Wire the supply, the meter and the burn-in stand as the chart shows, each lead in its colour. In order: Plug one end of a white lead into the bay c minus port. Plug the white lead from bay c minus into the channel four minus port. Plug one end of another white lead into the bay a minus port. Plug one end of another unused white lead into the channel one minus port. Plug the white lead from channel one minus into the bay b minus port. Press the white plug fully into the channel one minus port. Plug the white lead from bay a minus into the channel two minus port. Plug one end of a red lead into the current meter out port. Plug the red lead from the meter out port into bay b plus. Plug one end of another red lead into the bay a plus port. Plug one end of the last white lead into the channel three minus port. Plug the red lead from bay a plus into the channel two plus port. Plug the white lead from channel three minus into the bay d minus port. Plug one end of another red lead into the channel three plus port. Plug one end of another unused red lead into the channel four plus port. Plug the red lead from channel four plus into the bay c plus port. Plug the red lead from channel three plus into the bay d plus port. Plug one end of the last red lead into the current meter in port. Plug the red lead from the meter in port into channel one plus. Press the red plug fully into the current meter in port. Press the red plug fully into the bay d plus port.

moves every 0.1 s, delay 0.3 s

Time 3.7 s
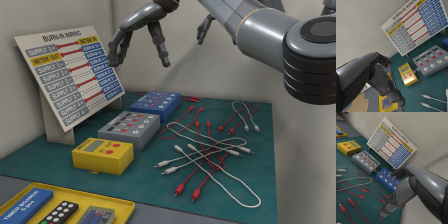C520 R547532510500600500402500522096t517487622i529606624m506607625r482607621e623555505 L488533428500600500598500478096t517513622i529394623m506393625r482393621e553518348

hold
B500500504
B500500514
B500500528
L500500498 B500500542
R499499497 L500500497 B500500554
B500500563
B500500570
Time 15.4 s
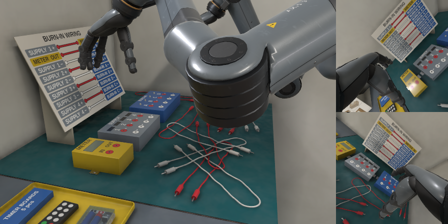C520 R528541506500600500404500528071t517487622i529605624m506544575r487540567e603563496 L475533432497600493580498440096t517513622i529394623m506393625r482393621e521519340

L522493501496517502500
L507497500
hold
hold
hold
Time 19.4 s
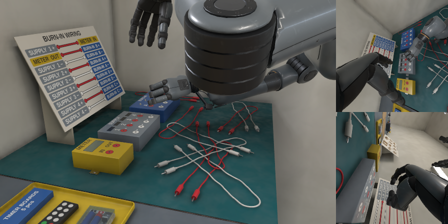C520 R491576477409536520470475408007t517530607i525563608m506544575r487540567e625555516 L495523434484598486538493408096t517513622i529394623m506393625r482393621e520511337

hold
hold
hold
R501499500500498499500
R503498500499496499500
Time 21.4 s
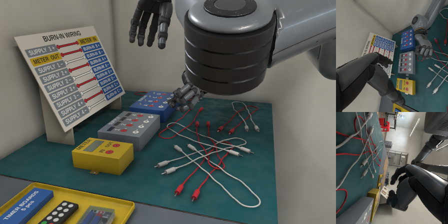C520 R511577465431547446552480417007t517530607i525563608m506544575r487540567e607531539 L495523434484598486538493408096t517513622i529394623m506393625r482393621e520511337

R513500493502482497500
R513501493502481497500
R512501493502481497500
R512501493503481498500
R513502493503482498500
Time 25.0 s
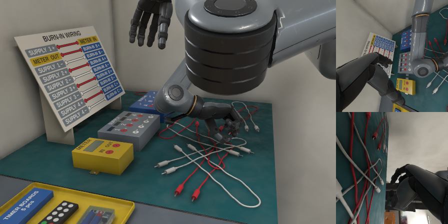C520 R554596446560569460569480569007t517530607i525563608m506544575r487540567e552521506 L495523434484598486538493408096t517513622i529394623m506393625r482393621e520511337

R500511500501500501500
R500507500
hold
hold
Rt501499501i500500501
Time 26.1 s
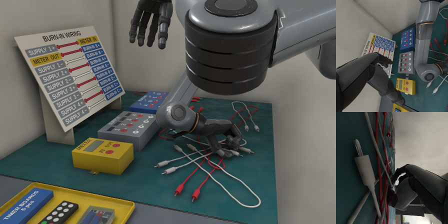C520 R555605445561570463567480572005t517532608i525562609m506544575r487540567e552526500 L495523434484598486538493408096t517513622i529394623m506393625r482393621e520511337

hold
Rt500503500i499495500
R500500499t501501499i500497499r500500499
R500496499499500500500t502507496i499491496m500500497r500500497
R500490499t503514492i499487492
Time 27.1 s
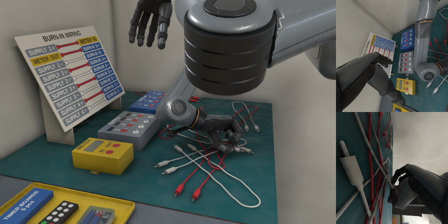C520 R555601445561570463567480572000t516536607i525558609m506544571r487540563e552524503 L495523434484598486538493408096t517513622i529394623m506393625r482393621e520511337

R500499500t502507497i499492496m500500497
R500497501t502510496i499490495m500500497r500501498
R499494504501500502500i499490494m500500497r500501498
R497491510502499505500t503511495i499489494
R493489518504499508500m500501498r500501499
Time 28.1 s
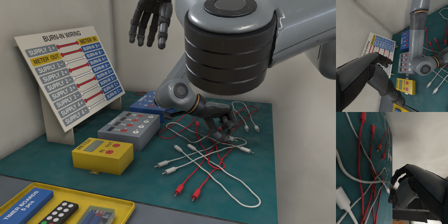C520 R550595457549582470568486572000t515536607i525557609m506545563r486542557e553513512 L495523434484598486538493408096t517513622i529394623m506393625r482393621e520511337

R483489539508496517500
R483489539507496517500i499489493
R483490539507496517500
R483490540507496518500
R483490540507496517500
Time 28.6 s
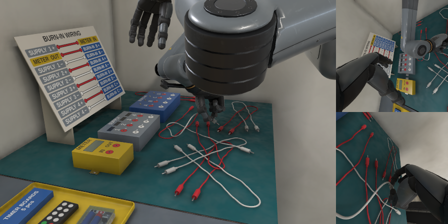C520 R540590479521597484566498575000t515536607i525557609m506545563r486543556e558497525 L495523434484598486538493408096t517513622i529394623m506393625r482393621e520511337

R483491539507495517500t504512494i499488492
R482492539507494517500i499489493e517479513
R482492539507494517500t504513494i499487492
R482492538506494517500t505515492i499485490
R483493538506493517500t505518490i499483488
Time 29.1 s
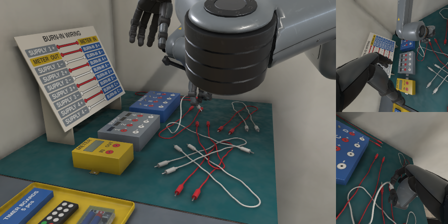C520 R529586501489599496557509582000t515536607i525557609m506545563r486543556e568485534 L495523434485598486538493408096t517513622i529394623m506393625r482393621e520511337

R482493538507493517500t506520488i499481486
R482493537507492516500t506522487i498479484
R483494538507492516500t507523486
R483494537506491516500i498478483
R484495535506491516500
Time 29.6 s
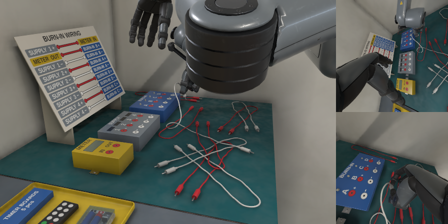C520 R517582522459591503541516590000t515536607i525557609m506545563r486543556e579479540 L495523434484598486538493408096t517513622i529394623m506393625r482393621e520511337

R486497533506491514500
R487500529506492513500
R490504522505494510500
R494509514503496506500
R497509507t507520488i498479484
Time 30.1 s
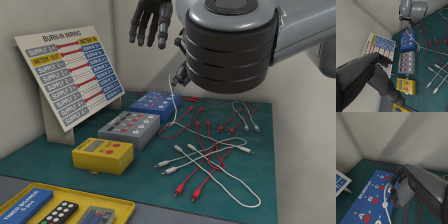C520 R508579540435576502521515597000t514537607i525557610m506545563r486543556e588479544 L495523434484598486538493408096t517513622i529394623m506393625r482393621e520511337

R499507502t507516491i499483487m500500499r500501499
R500504500500500501500t506512494i499486491m500501498
Rt506510495i499488492m500500499
hold
R500500500m500500501
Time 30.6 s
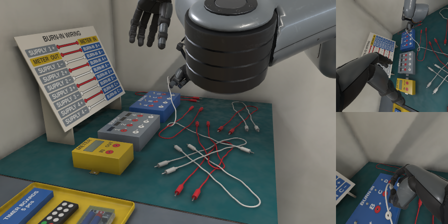C520 R506583544431572502516513598000t515536607i525557610m506545562r486543556e588481545 L495523434484598486538493408096t517513622i529394623m506393625r482393621e520511337

hold
hold
hold
hold
R500503499501500500500t503510495i499489493r500499501
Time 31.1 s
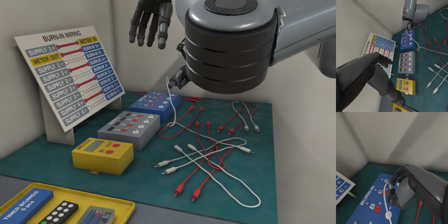C520 R506583544431572501516513598000t517536608i525557610m506546563r486544555e588481545 L495523434484598486538493408096t517513622i529394623m506393625r482393621e520511337

R501506498
R501508497i499490493
R500508498500500501500t503509496
R500507498
R501507499
R501506499
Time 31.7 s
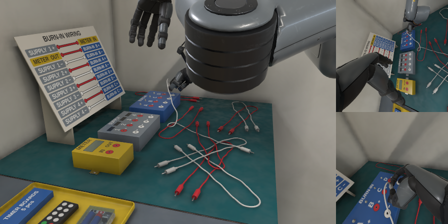C520 R506586543430572502516513598000t517536608i525557609m506546563r486543556e586484544 L495523434484598486538493408096t517513622i529394623m506393625r482393621e520511337

R500504500
R499503500
R500503500
R500504500
R501504500
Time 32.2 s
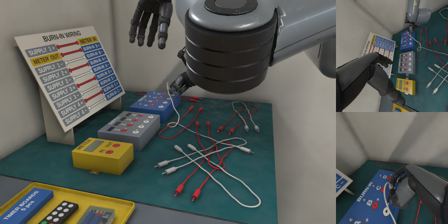C520 R506589542430571502516513598000t517536608i525557609m506546563r486543556e585486544 L495523434484598486538493408096t517513622i529394623m506393625r482393621e520511337

R500504500
R500504500t502510495
Rt503512494i499488493
R500503500t503514493i499487492
Rt503516491i499485490
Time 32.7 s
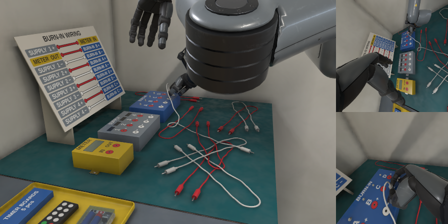C520 R506590542430571502516513598000t517535608i525557609m506546563r486543556e584487544 L495523434484598486538493408096t517513622i529394623m506393625r482393621e520511337

Rt504518490i499483489
Rt504520489i499482487
hold
Rt505522488i499480486
R501504501501501501500t505523486i498479484
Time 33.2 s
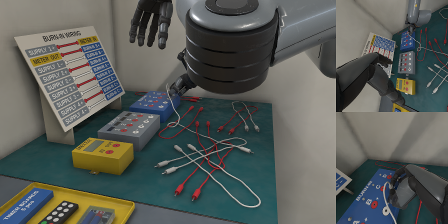C520 R506590542430571502516513598000t517535608i525557609m506546563r486543556e584487544 L495523434484598486538493408096t517513622i529394623m506393625r482393621e520511337

R501505501501501502500
R501504501
R501505501
R501507501
R501508502
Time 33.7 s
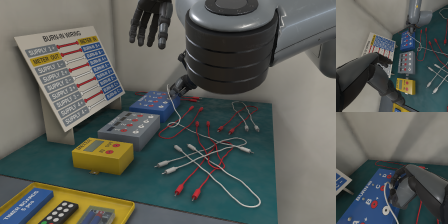C520 R506591542428570503516512598000t516536607i525557609m506546563r486543556e584488544 L495523434484598486538493408096t517513622i529394623m506393625r482393621e520511337

R501510502
R501511502
hold
hold
hold
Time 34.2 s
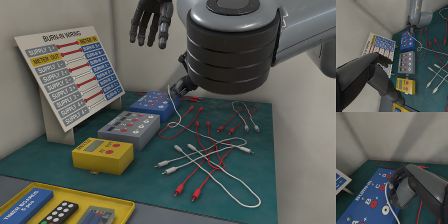C520 R506593542428569503516512598000t516536607i525557609m506546563r486543556e583489543 L495523434484598486538493408096t517513622i529394623m506393625r482393621e520511337

R501503500t503512494i499488493
R501500500t500500499i500499500
R500499500t500499500i500501500
Rt500498500i500502500
R500497499t500498500i500503499
R500495500t500497500i500503500
R501491500t500497500i500503500
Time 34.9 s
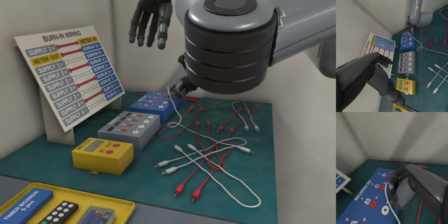C520 R506593542429570503516512598001t515534607i525558609m506546563r486543556e583489543 L495523435484598486538492408096t517513622i529394623m506393625r482393621e520511337

R504487500t501498500i500503500m500499504r500499503
R507482497500500499500t501498501m500498507r500499505
R510480494499502498500m500498507r500499505
R514482488498505496500t501499500m500499507r500499506
R516487481497507493500m500500505r500499505
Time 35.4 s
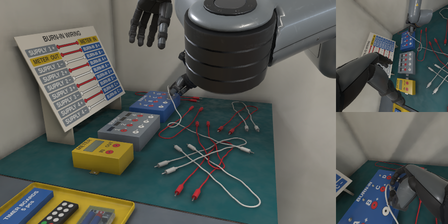C520 R507588542429570503516512598006t516531607i525563609m506545565r487542558e587485545 L495523435484598486538493408096t517513622i529394623m506393625r482393621e520511337

R517493474495509489500r500499504
R518497470494511487500m500501502
R519499467494512486500
R519500466494511486500
R519501466494510485500
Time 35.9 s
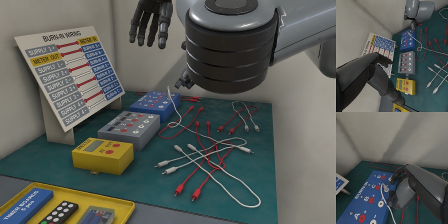C520 R516581533439579507530515594007t517530607i525563609m506543574r487540566e587481544 L495523434484598486538493408096t517513622i529394623m506393625r482393621e520511337

R520502466493510485500
R520502465493510485500e480504490
R519503465493509484500
R519503464492508484500
R519503464492508484500
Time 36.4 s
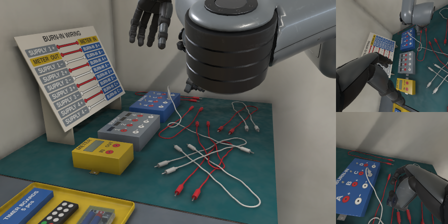C520 R528581515464593508552513584007t517530607i525563609m506544575r487540566e578482540 L495523434484598486538493408096t517513622i529394623m506393625r482393621e520511337

R519504465492507484500
R518505466492506484500
R517504466491506484500
R517504466491505484500
R518505466491505484500
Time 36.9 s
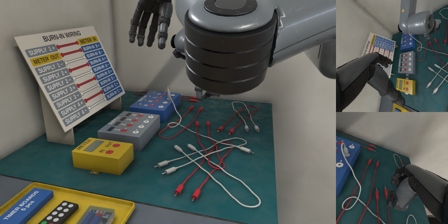C520 R539583496493600498567506574007t517530607i525563609m506544575r487540566e569489535 L495523434484598486538493408096t517513622i529394623m506393625r482393621e520511337

R517505466491505484500
R516505467490504484500
R516505468490504484500
R515504468490504484500
R514504469490503484500
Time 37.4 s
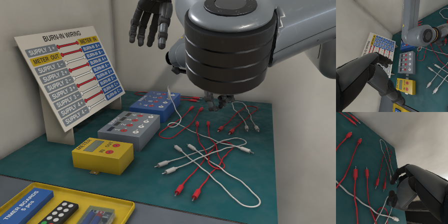C520 R550585477522596482574495567007t517530607i525563609m506544575r487540566e562499529 L495523434484598486538493408096t517513622i529394623m506393625r482393621e520511337

R514504470490503485500
R513505472490503485500
R511506476491502487500
R509507480492501490500
R506506487495501494500
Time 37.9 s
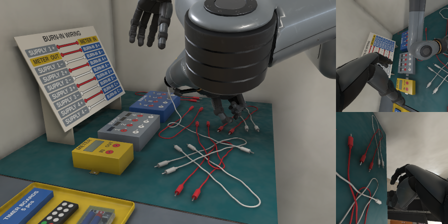C520 R559587459547581464575485564007t517530607i525563609m506544575r487540566e559512522 L495523434484598486538493408096t517513622i529394623m506393625r482393621e520511337

R503505494497501497500
R501504498
hold
R500500500500500500500
hold
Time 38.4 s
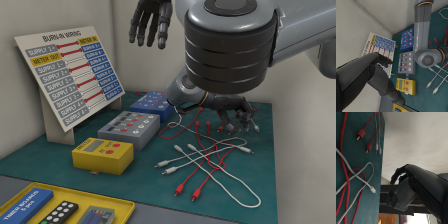C520 R563589451557569456574480564007t517530607i525563609m506544575r487540566e559518518 L495523434484598486538493408096t517513622i529394623m506393625r482393621e520511337

hold
R502508499
R503518499501499500500
R504527499501498500500
R504530499501498500500
R503526499
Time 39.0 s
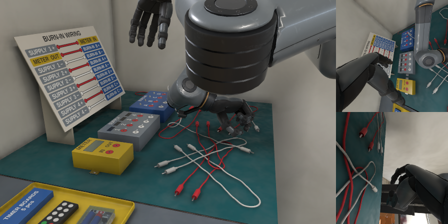C520 R563593451557569456573480565007t517530607i525563609m506544575r487540566e559520517 L495523434484598486538493408096t517513622i529394623m506393625r482393621e520511337

R501519500500499501500
R500511500
R500507500
hold
Rt500500501
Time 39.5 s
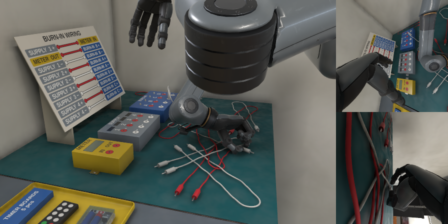C520 R564605451558569458572480567007t517530607i525563609m506544575r487540566e559526512 L495523434484598486538493408096t517513622i529394623m506393625r482393621e520511337

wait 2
R500502500t501504500i500495500
R500503500
hold
Rt500502500i499495500
hold
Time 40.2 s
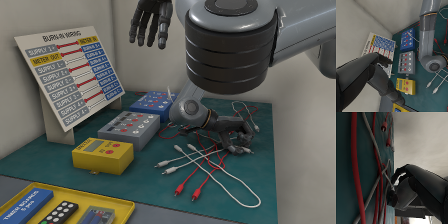C520 R565605450558570458572480567005t517532607i525563609m506544575r487540566e559526512 L495523434484598486538493408096t517513622i529394623m506393625r482393621e520511337

R499502499t500502500
R499499499t500503500i500495500
R499495499
R499489499t501501499i500498499
R500486500t502506496i500495496m500500497r500500498
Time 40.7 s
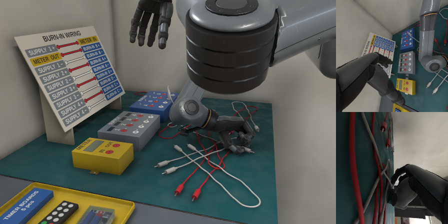C520 R565605451558570458572480566001t517535607i525560609m506544575r487540566e559526512 L495523434484598486538493408096t517513622i529394623m506393625r482393621e520511337

R501491500r500500497
Rt501507497i500494497m500500497
R500499500t501506498m500500497r500500497
Rm500500497r500500497
Rt501507497i499492496m500500497r500500497
